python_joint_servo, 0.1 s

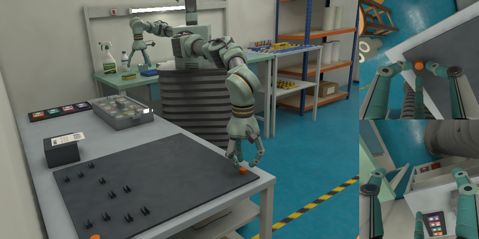R joints 100 48 -82 126 -117 121 133, 385 -203 199, 0 0 -100, 10 100 0, 142, tips 0 -82 147, 71 41 147, -71 41 147. L joints 86 127 -115 34 -92 91 -78, -210 796 49, 0 0 -100, 71 71 0, 33, tips 0 25 147, 21 -12 146, -21 -12 146. Torso joints 315. Base. Camera -182 1588 478, 18 -92 -34, -98 -16 -8
right.servo_j([1.742, 0.841, -1.437, 2.192, -2.050, 2.114, 2.319])
right.gripper.move(0.142)
right.move_thumb(0.000, -0.082, 0.147)
right.move_index(0.071, 0.041, 0.147)
right.move_middle(-0.071, 0.041, 0.147)
left.servo_j([1.508, 2.209, -2.013, 0.598, -1.605, 1.591, -1.360])
left.gripper.move(0.033)
left.move_thumb(0.000, 0.025, 0.147)
left.move_index(0.021, -0.012, 0.146)
left.move_middle(-0.021, -0.012, 0.146)
torso.move(0.315)
base.move(0.000, 0.000, 0.000)

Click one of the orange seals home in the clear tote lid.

right.servo_j([1.742, 0.840, -1.437, 2.192, -2.050, 2.114, 2.320])
left.servo_j([1.531, 2.203, -2.029, 0.585, -1.609, 1.584, -1.362])
left.move_thumb(0.000, 0.026, 0.146)
left.move_index(0.022, -0.013, 0.147)
